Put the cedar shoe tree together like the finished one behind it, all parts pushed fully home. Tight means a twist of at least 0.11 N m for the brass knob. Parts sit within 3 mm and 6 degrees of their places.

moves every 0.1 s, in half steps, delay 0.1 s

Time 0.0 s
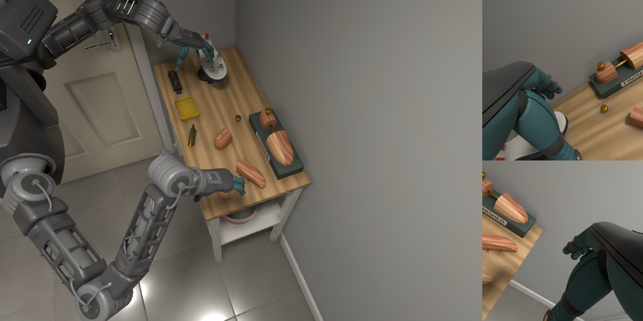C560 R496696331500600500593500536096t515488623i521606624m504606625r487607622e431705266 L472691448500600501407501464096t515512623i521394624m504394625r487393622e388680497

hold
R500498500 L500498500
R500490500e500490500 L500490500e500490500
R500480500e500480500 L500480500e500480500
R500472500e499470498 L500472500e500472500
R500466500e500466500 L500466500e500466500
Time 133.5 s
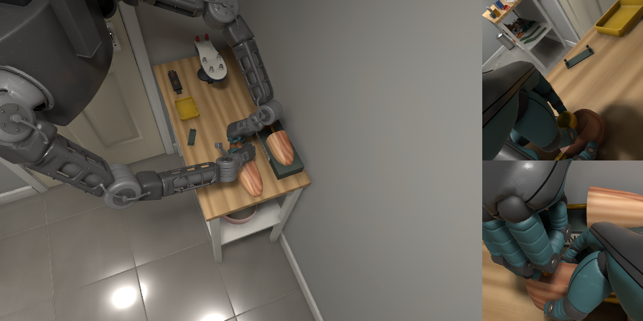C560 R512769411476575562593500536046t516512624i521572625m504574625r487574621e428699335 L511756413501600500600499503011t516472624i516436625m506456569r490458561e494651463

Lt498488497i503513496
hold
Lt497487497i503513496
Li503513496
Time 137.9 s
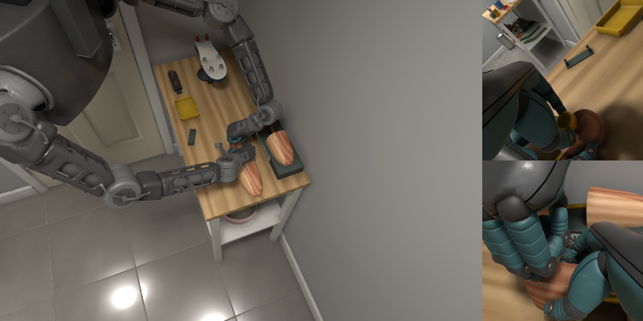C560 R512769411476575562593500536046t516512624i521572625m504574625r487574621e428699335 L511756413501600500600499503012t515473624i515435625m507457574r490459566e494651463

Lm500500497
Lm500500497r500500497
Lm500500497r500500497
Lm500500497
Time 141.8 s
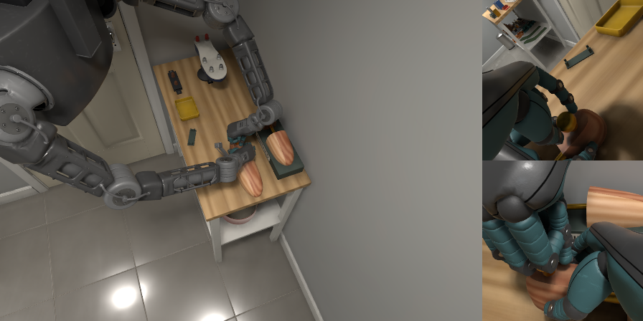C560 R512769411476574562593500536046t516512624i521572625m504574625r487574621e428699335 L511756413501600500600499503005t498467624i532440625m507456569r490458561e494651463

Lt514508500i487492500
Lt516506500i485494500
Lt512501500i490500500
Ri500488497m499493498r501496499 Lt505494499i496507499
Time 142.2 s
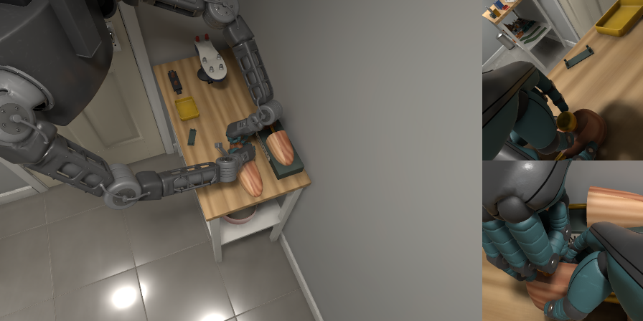C560 R512769411476575562593500536046t516512624i521572625m504574625r487574621e428699335 L511756413501600500600499503017t513475624i517431625m507456569r490458561e494651463

Lt502487497i501514497
Lt501485497i502515497
Lt497487497
Lt497487497i503514496
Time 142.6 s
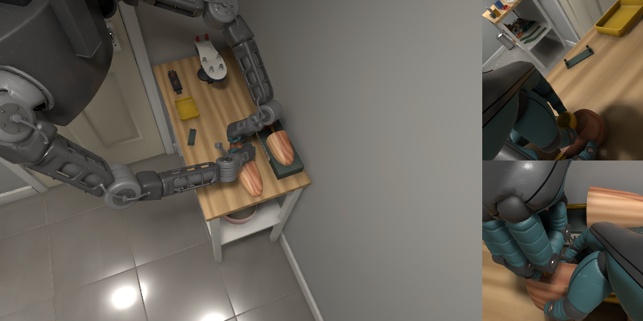C560 R512769411476575562593500536046t516512624i521572625m503574625r488574621e428699335 L511756413501600500600499503011t516472624i515436625m507456569r490458561e494651463

Lt496487496i504514495
Lt497486496i505514495
Lt497484497i504515496
Lt498484497i503515496
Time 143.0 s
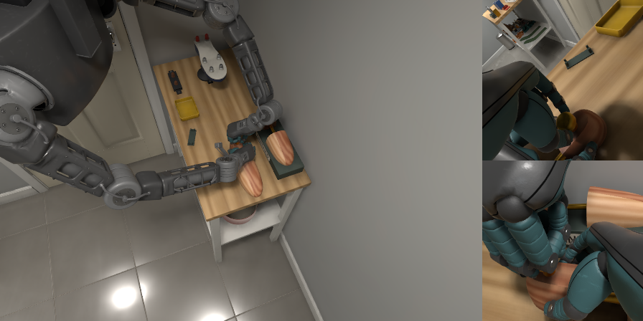C560 R512769411476575562593500536046t516512624i521572625m503574625r488574621e428699335 L511756413501600500600499503010t510471623i521437625m507456569r490458561e494651463

Lt499483498i501516496
Li500516495
Lt503484497
Lt496500500i503501500
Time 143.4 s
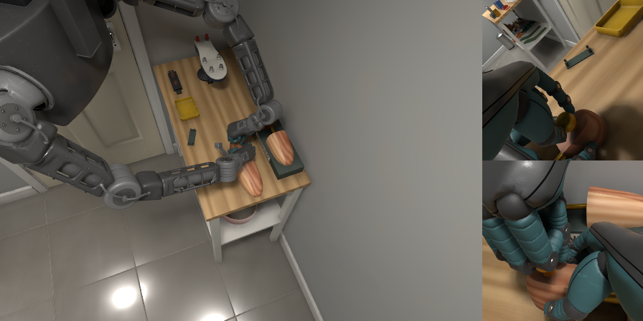C560 R512769411476575562593500536046t515512624i521572625m503574625r488574621e428699335 L511756413501600500600499503003t503466624i528440626m507456569r490458561e494651463

Lt495503500i504499500
Lt497504500i503497500
Lt503507500i497494500
Lt511509500i490492500
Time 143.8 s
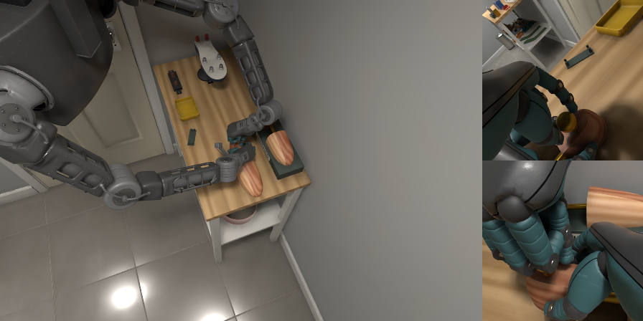C560 R512769411476575562593500536046t516512624i521572625m503574625r488574621e428699335 L511756413501600500600499503006t498468624i532439626m507456569r490458561e494651463

Lt516508500i485493500
Lt514503500i488498500
Lt508496499i494504499
Lt503489498i499512498
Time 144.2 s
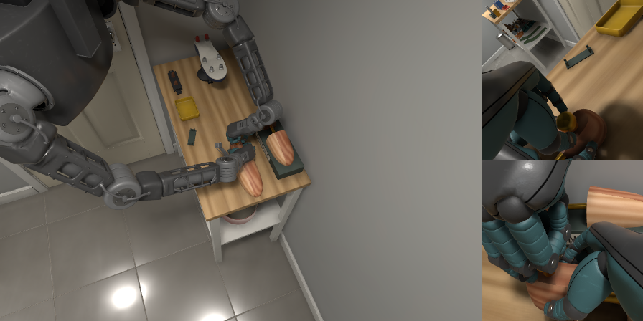C560 R512769411476575562593500536046t516512624i521572625m503574625r488574621e428699335 L511756413501600500600499503017t516476624i516432626m507456569r490458561e494651463

Lt501485497i502515497
Lt497487497i502514496
hold
Lt496487497i503514496
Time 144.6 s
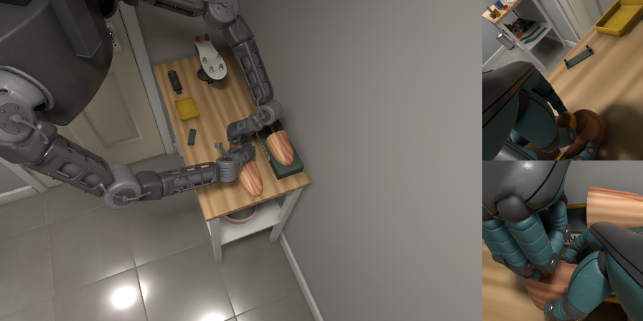C560 R512769411476575562593500536046t516512624i521572625m503574625r488574621e428699335 L511756413501600500600499503011t516472624i516436625m507456569r490458561e494651463

Lt496486497i504514496
Lt496485497i505515496
Lt497484497
Lt498483497i502516495
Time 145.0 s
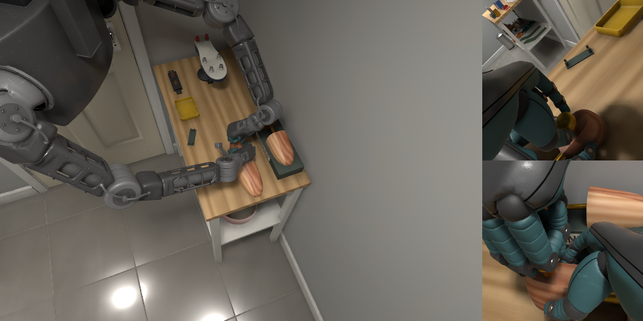C560 R512769411476575562593500536046t515512624i521572625m503574625r488574621e428699335 L511756413501600500600499503009t509470624i522437626m507456569r490458561e494651463

Li501516495
Lt502484497i500516495
Rm501493498r500497499 Lt496499500i503503500
Lt496502500i504499500
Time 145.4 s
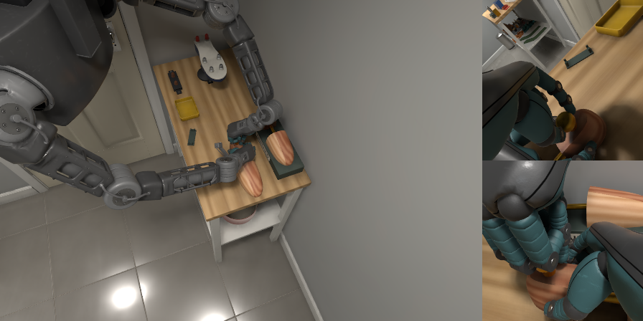C560 R512769411476575562593500536046t515512624i521572625m503574625r488574621e428699335 L511756413501600500600499503001t502465623i529441625m507456569r490458561e494651463

Lt496503500i503498500
Lt500505500i499495499
Lt507508500i492492500
Lt514509500i486492500
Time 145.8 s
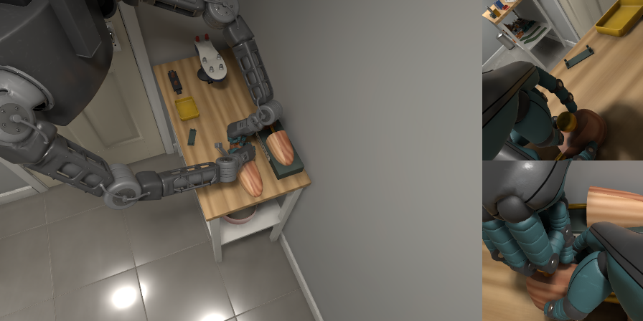C560 R512769411476575562593500536046t515512624i521572625m504574625r488574621e428699335 L511756413501600500600499503008t499469624i530438625m507456569r490458561e494651463

Lt516506500i486495500
Lt511500500i492501500
Lt505492499i498509499
Lt501486497i501515497
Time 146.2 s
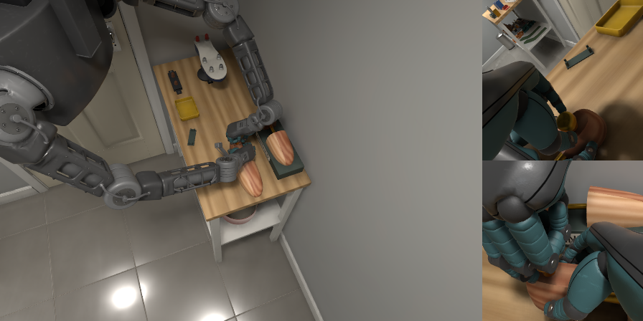C560 R512769411476575562593500536046t515512624i521572625m504574625r488574621e428699335 L511756413501600500600499503016t516475624i515432625m507456569r490458561e494651463

Lt498486497i502515497
Lt497487497
Lt497487497i503513496
Lt497487497i504514496
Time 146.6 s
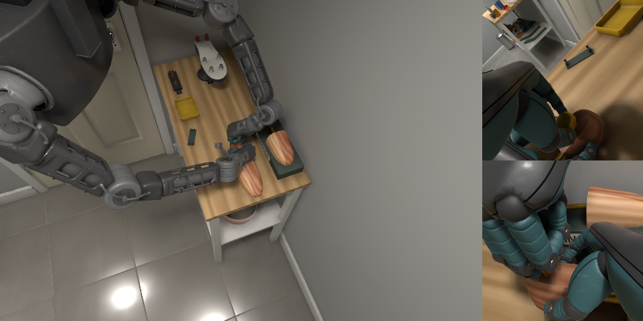C560 R512769411476575562593500536046t515512624i521572625m504574625r488574621e428699335 L511756413501600500600499503011t515471624i516436626m507456569r490458561e494651463

Lt496486496i504514495
Lt497484497i504515496
Lt498484497i503515495
Lt500483498i502516496
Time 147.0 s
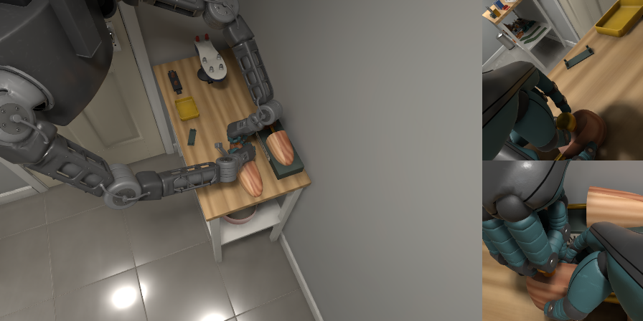C560 R512769411476575562593500536046t515512624i521572625m504574625r488574621e428699335 L511756413501600500600499503008t508469624i523437626m507456569r490458561e494651463

Lt501484497
Lt496498500i502503500
Lt496501500i503500499
Lt495503500i504498499
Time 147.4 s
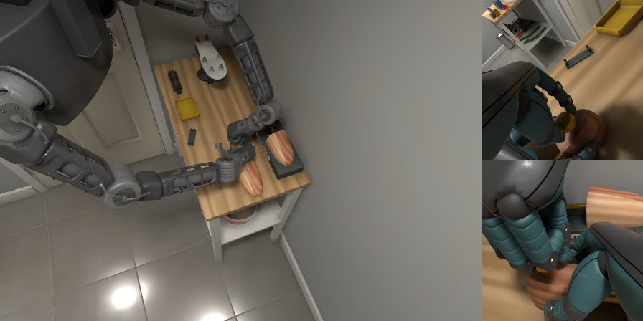C560 R512769411476575562593500536046t515512624i521572625m504574625r488574621e428699335 L511756413501600500600499503003t501466624i529441626m507456569r490458561e494651464

Lt498504500i502497500
Lt505507500i496494500
Lt512508500i488492500
Lt516507500i484494500
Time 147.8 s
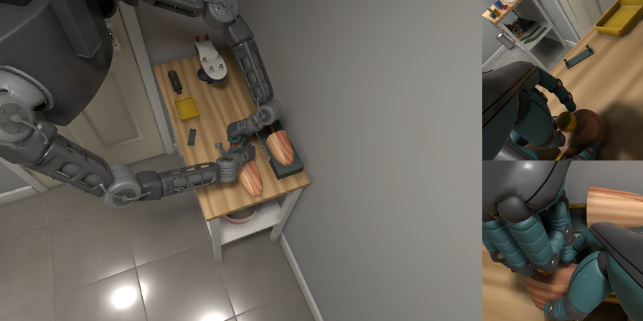C560 R512769411476575562593500536046t515512624i521572625m504574625r488574621e428699335 L511756413501600500600499503011t502471624i529436625m507456569r490458561e494651463

Lt512502500i488498500
Rt502524496i499488497 Lt507495499i495506499
Lt503487498i501513498
Lt501485497i502515497m500500501
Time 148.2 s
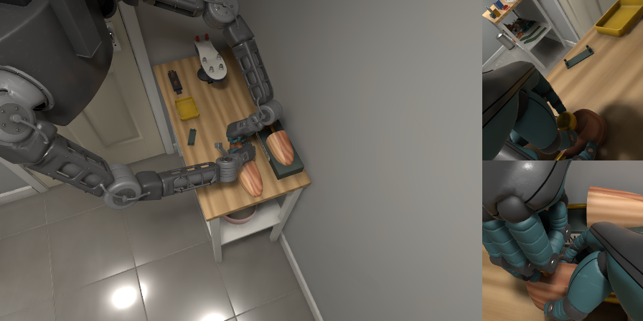C560 R512769411476575562593500536046t516512624i521572625m504574625r488574621e428699335 L511756413501600500600499503013t516473624i515434625m507456569r490458561e494651463

Lt497487497i502514497
hold
Lt497487497i504514496
Lt497486496i505514495
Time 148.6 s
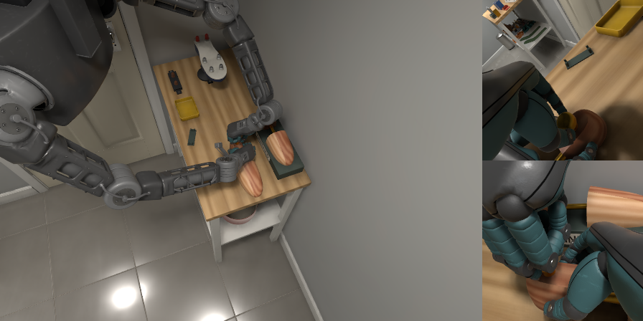C560 R512769411476575562593500536046t516512624i521572625m504574625r488574621e428699335 L511756413501600500600499503011t514472624i515436626m507456570r490458561e494651463

Lt496485496i505515495
Lt497484497i503515495
Lt499483498i502515496
Lt501483498i501516496
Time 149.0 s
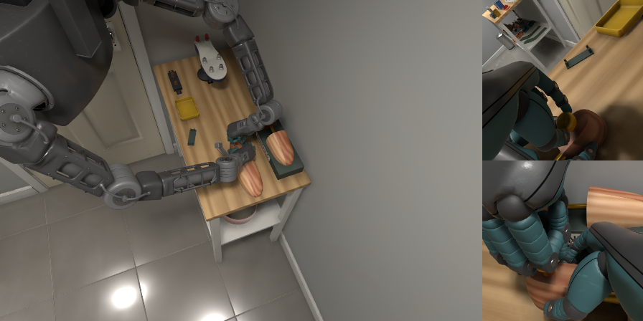C560 R512769411476575562593500536046t516512624i521572625m504574625r488574621e428699335 L511756413501600500600499503007t506469624i524438625m507456570r490458561e494651463

hold
Lt496500500i502502500
Lt495503500i503498499
Lt496504500
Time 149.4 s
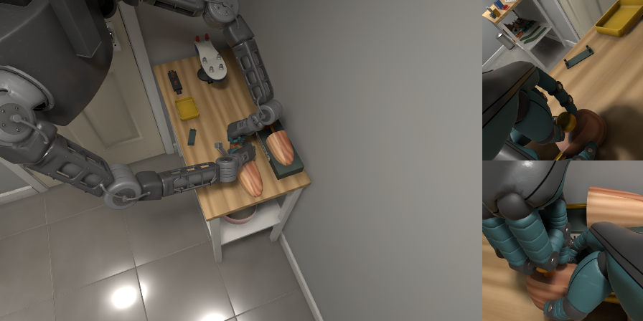C560 R512769411476575562593500536046t516512624i521572625m504574625r488574621e428699335 L511756413501600500600499503002t500465624i530441626m507456570r490458561e494651463

Lt502506500i499495500
Lt509509500i491492500
Rt500524496m501493498r499498500 Lt515508500i485492500
Lt515506500i486495500
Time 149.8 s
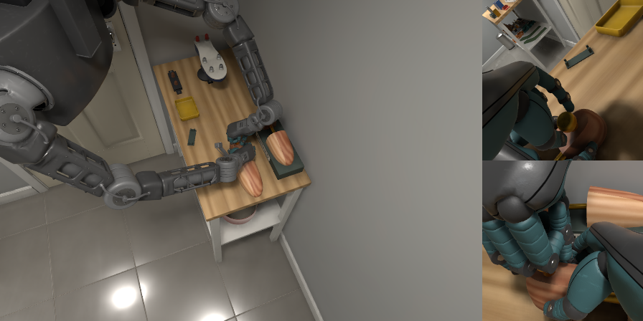C560 R512769411476575562593500536046t516512624i521572625m504574625r488574621e428699335 L511756413501600500600499503013t505473624i525434625m507456570r490458561e494651463

Lt510498500i493502500
Lt504490498i499510498
Lt501485497i502516497
Lt497487497i502514497
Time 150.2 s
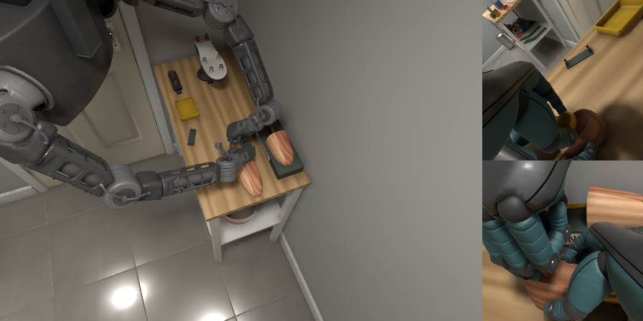C560 R512769411476575562593500536046t516512624i521572625m504574625r487574621e428699335 L511756413501600500600499503012t517472624i516435625m507456570r490458561e494651463

hold
Lt497487497i503513496
Lt497486497i504514496
Lt496485497i504514496
